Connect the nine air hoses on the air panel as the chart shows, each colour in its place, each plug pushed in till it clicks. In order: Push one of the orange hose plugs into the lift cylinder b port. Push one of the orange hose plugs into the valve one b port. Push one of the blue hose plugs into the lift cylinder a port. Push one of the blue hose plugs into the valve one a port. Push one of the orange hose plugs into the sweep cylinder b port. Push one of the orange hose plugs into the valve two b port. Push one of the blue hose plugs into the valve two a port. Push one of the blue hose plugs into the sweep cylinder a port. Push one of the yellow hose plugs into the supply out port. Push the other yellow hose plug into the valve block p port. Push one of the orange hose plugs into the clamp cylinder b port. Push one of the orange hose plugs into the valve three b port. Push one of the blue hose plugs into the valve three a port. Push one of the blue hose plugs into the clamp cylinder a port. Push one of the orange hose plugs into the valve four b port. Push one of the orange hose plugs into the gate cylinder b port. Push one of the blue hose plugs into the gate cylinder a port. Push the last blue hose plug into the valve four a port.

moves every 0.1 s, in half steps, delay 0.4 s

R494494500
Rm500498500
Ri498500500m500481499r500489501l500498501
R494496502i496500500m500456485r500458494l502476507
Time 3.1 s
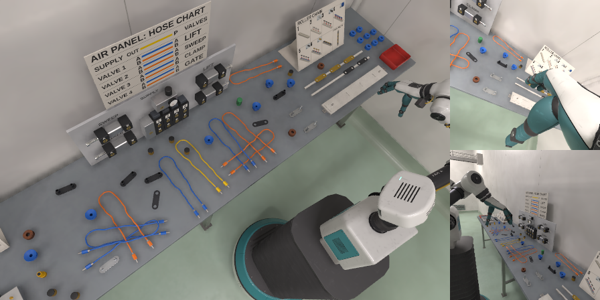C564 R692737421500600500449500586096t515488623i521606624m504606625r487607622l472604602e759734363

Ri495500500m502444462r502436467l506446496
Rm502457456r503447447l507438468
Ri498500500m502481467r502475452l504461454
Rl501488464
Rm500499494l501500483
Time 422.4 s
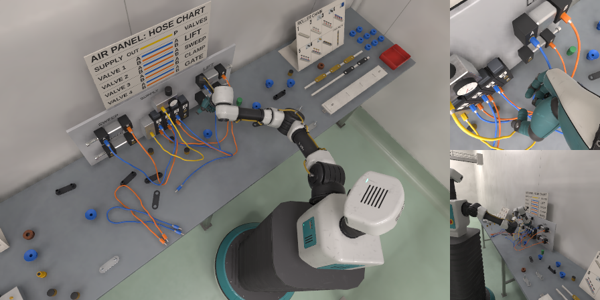C564 R506797437442578476530547583011t517528606i517565608m506543574r490540566l478539560e604773417

B469474517
B471476516
B473477516
B476479514
B479481512
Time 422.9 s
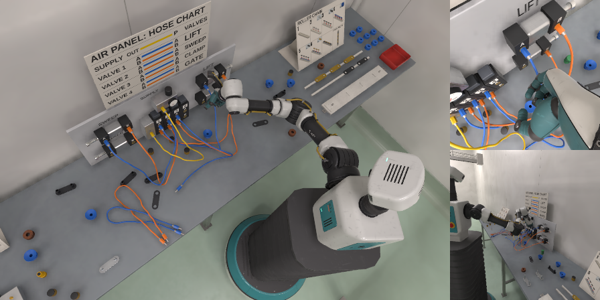C564 R515797445444578472524547585011t517528606i517565608m506543574r490540566l478539560e613773431

B481483511
B483486510
B486489508
B489491506
B492494504
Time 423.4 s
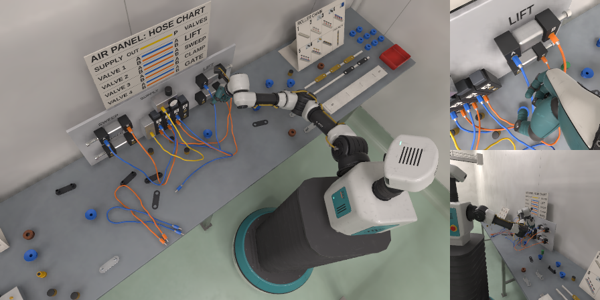C564 R520797450446578470520547586011t517528606i517565608m506543574r490540566l478539560e619773441

B495496503
hold
hold
hold
hold
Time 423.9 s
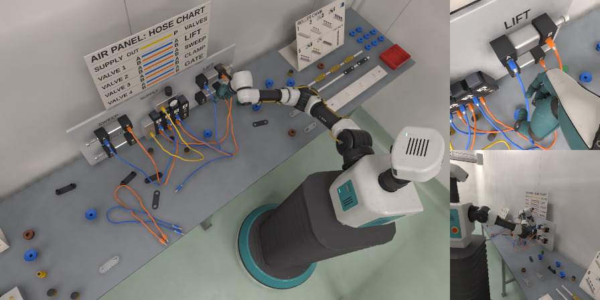C564 R522797452446578468518547586011t517528606i517565608m506543574r490540566l478539560e621774445

hold
hold
R495508473503492501500
R489520445506482503500
R483534414509472504500
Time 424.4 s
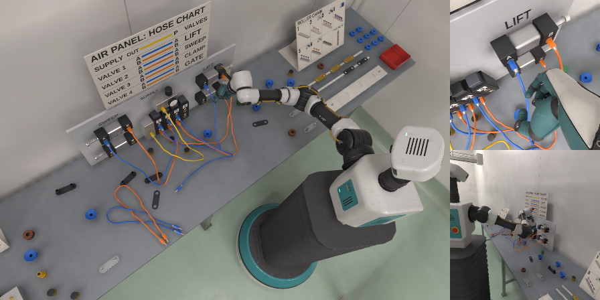C564 R522797452447578468518547586011t517528606i517565608m506543574r490540566l478539560e621773445

R479538398511468508500
R478546383511464508500
R478550376512462510500
R478556372512462510500
R475558373513462511500
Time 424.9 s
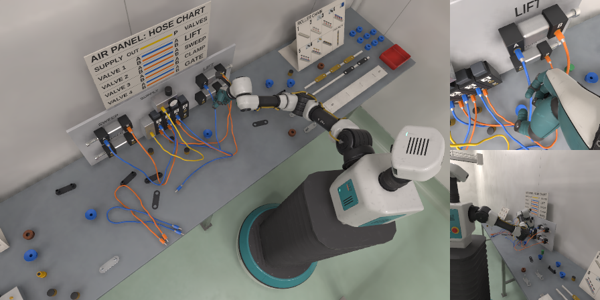C564 R520802441449579465506544590011t517528606i517565608m506543574r490540566l478539560e618786436

R469564376514464511500
R461568383516464510500
R453572387517466507500
R447574394519466506500
R443580399523466506500
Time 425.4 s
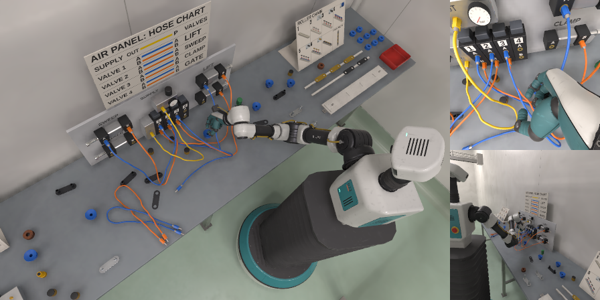C564 R514815412455579458474534590011t517528606i517565608m506543574r490540566l478539560e615808407

R444580405526466507500
R449578416526466507500
R456574428525468505500
R468564447523474506500
R480552465520480503500
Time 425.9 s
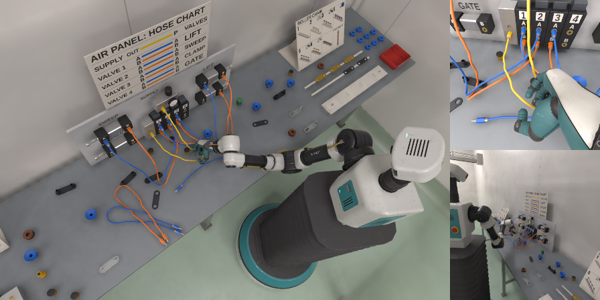C564 R501836384465584460445516582011t517528606i517565608m506543574r490540566l479539560e610813378

R492530484513488502500
R497510495
hold
hold
hold
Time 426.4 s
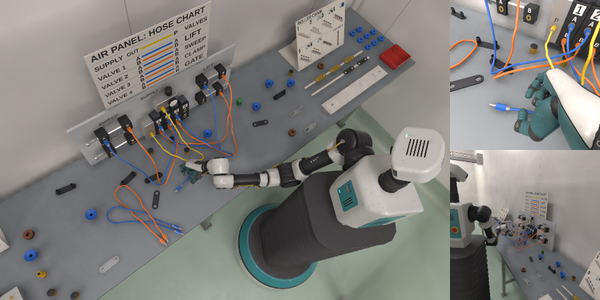C564 R494850373470590468429501570011t517528606i517565608m506543574r490540566l479539560e607811368

hold
hold
R501498502
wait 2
R502496499
hold
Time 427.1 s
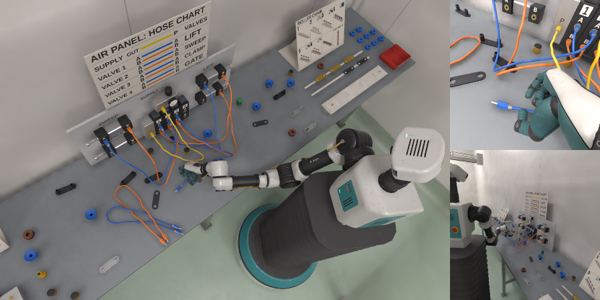C564 R494851373470590468428500570011t517528606i517565608m506543574r490540566l479539560e607811368

hold
R495510491501494502500t500502499i500498499
R487524484501490502500t501506498i501495498m500500498r500500498l500500498
R483534480500486500500t500503499i500498499m500500499r500500499l501500500
R483532480500488500500t501506498i501495498m500500498r500501498l501501498
R488532486500492500500t500499501i500500501m500500501r500500501l500500501
R494530489t500498501i500501501l500500501
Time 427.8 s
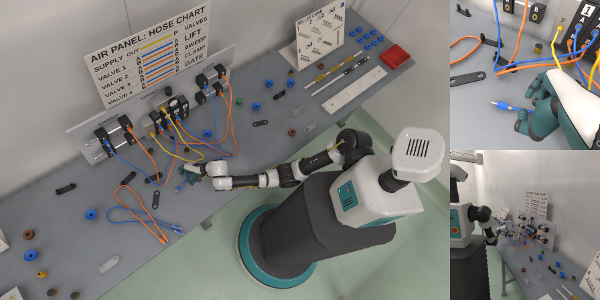C564 R492855371471590467426500567006t518532605i518563606m506543573r490540565l478539559e606811368

R500524496i499503502
R503520496
hold
hold
R502500499500498500500
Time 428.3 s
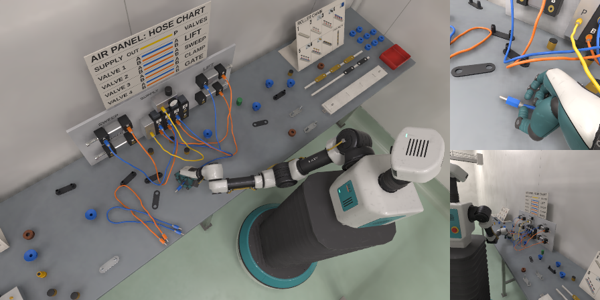C564 R489862369473590466422500563006t518531606i518563607m506543574r490540566l479539560e602808367

hold
hold
Rt499499501
Rt499505501i500496501
hold
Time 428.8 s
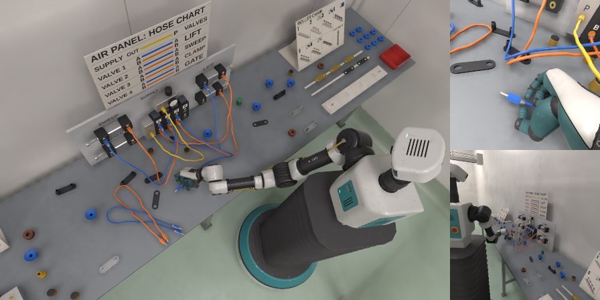C564 R489863369472590466422500563007t518531606i518563607m506543574r490540566l479539560e602808367

Ri501495500
Rt500502500i501495500
Ri501495500
Rt499496500i500495500
Ri500497500
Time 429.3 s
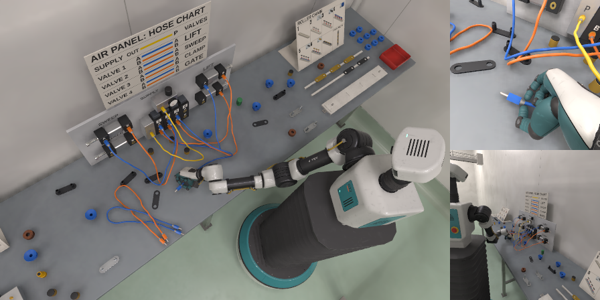C564 R489863369472590466422500562001t518535607i518560608m506543574r490540566l479539560e601808367

Rt500503498i501495497m500500499r500500499l500500499
Rt501510496i502492495m500500497r500500497l501500497
R505498497t501515493i502489492
R504490498i502489493m500500497r500500497
R502482499t501511495i501490494m500500497r500500497l501500497
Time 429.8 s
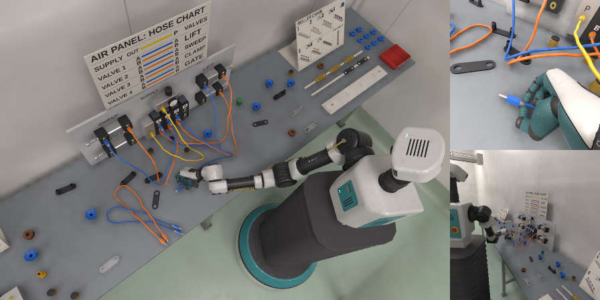C564 R489863369472590466422500562000t518533606i519554608m506543574r490540566l479539560e601808367

R501468497t500506498i500494497m500500497
R501458497t501505498i501495498m500500497r500500497
R503450496i501494497m500500497r500501497l500500498
R504450498m500500497l500500498
R504464498m500500497r500501497l500501498
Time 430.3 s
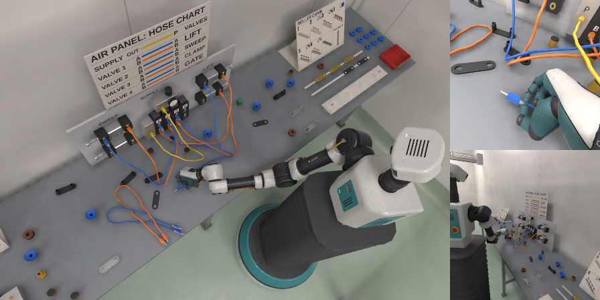C564 R489860369473590465422500563000t518537606i519554608m507543568r490540561l479539555e602809367

Rr500501498
Rm500501498l500501499
Rr500501499l500501499
Rr500501499
R498482501498506501500m500501499l500501499
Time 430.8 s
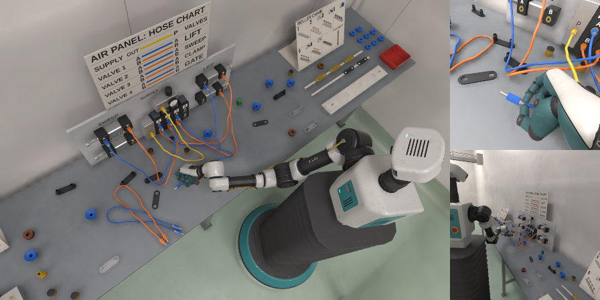C564 R490853369473590465422500563000t518537606i519553608m507543564r490541557l479540552e603809367

R494458505493516504500r499501499
R488430508486526507500r499501499
R489412513480534510500l500501500
R490398516477542512500
R495388521473546514500
R499386525472548515500t501507497
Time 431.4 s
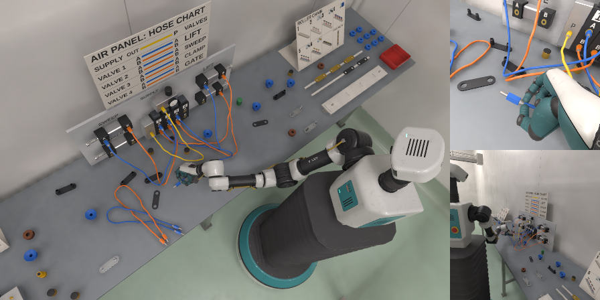C564 R488846370468588464428502569000t518537606i519553608m507545563r490542556l478541551e602809367

R506390529470548516500t501508496i502492495
R513394529470548516500t501509496i502491495
R520400530468548517500t501511495i502489494
R526406532468548517500t501512494i500488493
R531414534469546518500t501514492i500487491
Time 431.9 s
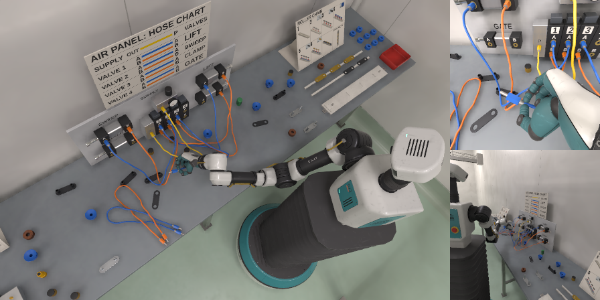C564 R486819376442572463460515591000t518537606i520553608m507545563r490543556l478542551e600807366

R536420535469546518500
R544428536468546517500
R549436538466546518500
R552446539466546518500
R557460540465544516500
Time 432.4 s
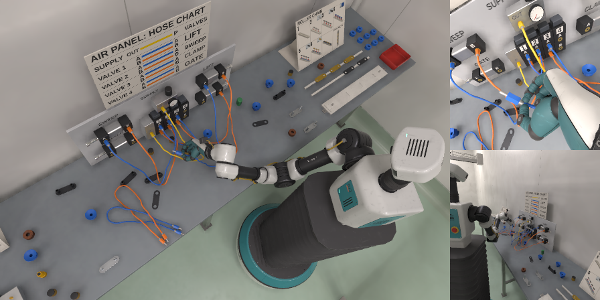C564 R491799384422555472490534594000t518537606i519553608m507545563r490543556l478542551e599807367

R563470544465546516500
R572486548466546513500
R580504553466548509500
R584526562471546501500
R585544568481544494500
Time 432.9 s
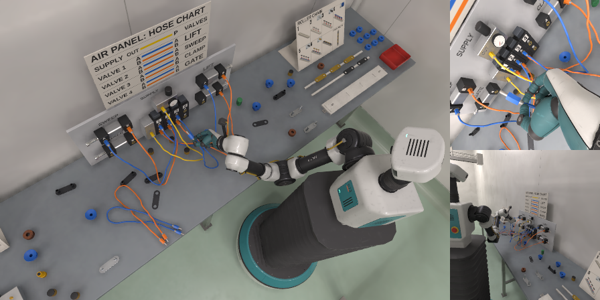C564 R504787396407536494519562576000t517537606i519553608m507545563r490543556l478542551e601808370

R584558576493538486500
R580564580504532478500t502512494i502488493
R571566585513524468500t502513493i503487492
R565566590521520462500t502512494i502488493
R554568596522512459500t501508496i501492495r500501500
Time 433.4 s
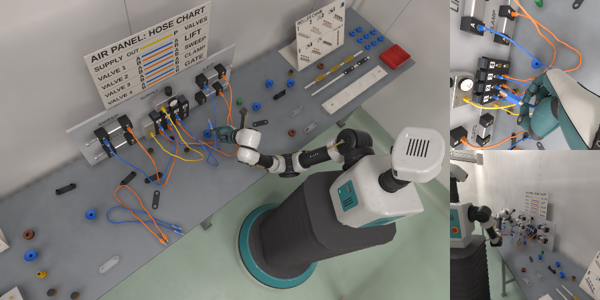C564 R522795411409538518542573555000t517537606i519553608m507545563r490543556l478542551e611813383

R540570599521506458500t501506497i501493496
R519576598512496462500
R497584594498486470500t501508496i502492495
R474592585482480482500t501510495i502491494
R457592570464478496500t501511494i502490493
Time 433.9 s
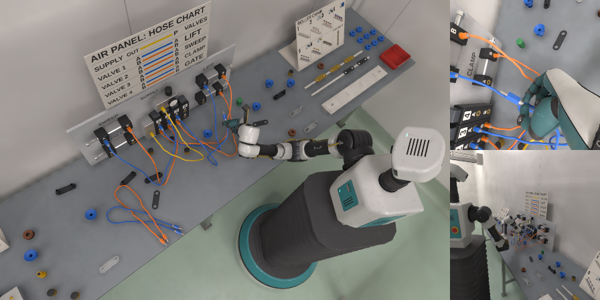C564 R537812435427558537567548556000t517537606i519553608m507545562r490543556l478542551e622813403

R448582552454482506500t501512494i501488493
R447560537453488513500t501513493i501487492
R449538529460494514500t502514492i502487491
R452522529469498514500
R463512524480500510500
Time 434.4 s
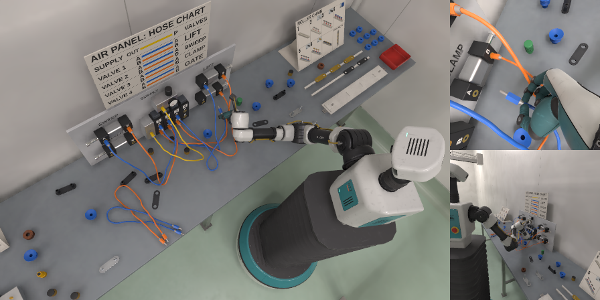C564 R530836454431571513564552556000t518537606i520553608m507545562r490543556l478542551e625803422

hold
Rt502512493i503488492
R501496497t501508496i502492495
Rt501507497i501493496
R500496500
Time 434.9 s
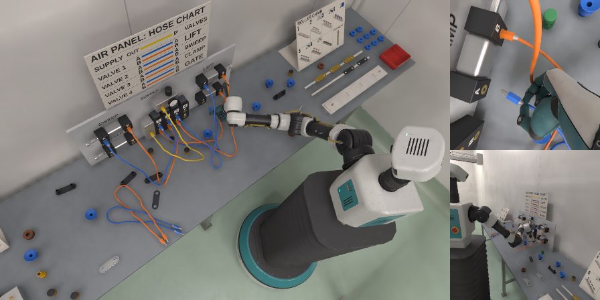C564 R521841460425567500559567546000t517537606i519553608m507545562r490543556l478542551e620797426

R491496505
R483494507
R478494509
R480496508500498500500
R484496508
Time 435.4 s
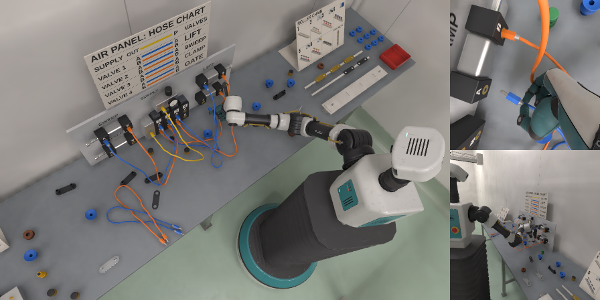C564 R521841460425566500559567546000t517537606i519553608m507545562r490543556l478542551e619797426

R487496509
R492496511
R492496511
R495496507
R494496505
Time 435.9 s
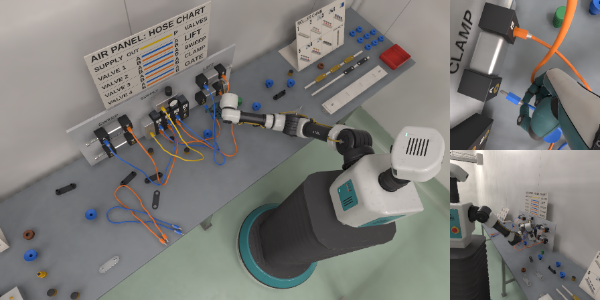C564 R516841462425567499559567546000t517537606i519553608m507545562r490543556l478542551e613796424

hold
hold
Rt501509496i502492495
Rt501510495i502491494
Rt501511494i502489493
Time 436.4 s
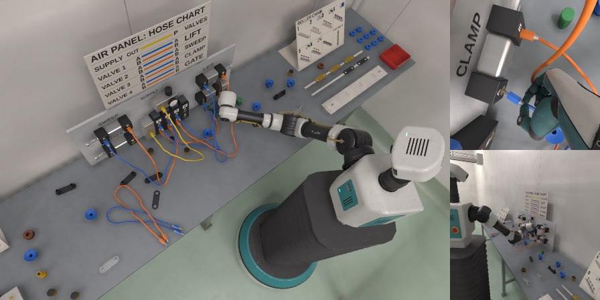C564 R514841464425566499559567546000t517537606i519553608m507545562r490543556l478542551e611796423

Rt501512493i501488492
Rt502514492i502487491
R502496504i502486491
R507498505
R511498508
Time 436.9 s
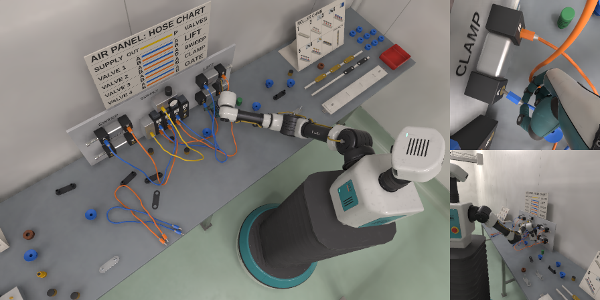C564 R514841464425566499559567546000t517537606i520553608m507545562r490543556l478542551e611796423

R513500511
R510498511
R503498510
R498496510t502515492
R494496510
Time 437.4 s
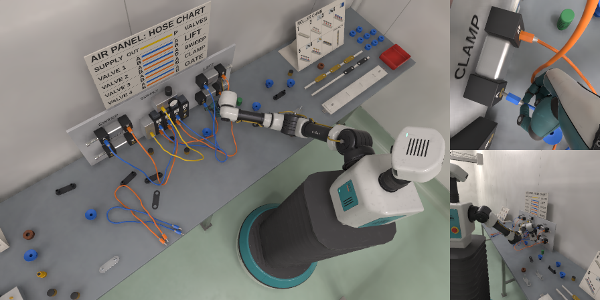C564 R516841466425566499558567546000t517537606i519553608m507545562r490543556l478542551e612795424

R494496510
R493496513
R494496514
R492496515
hold
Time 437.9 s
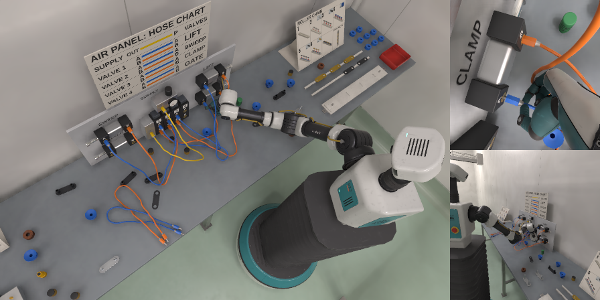C564 R515841467425566498558567546000t517537607i519553608m507545562r490543556l478542551e611795424

hold
R498496505
R501496502
R502496499
R504496495
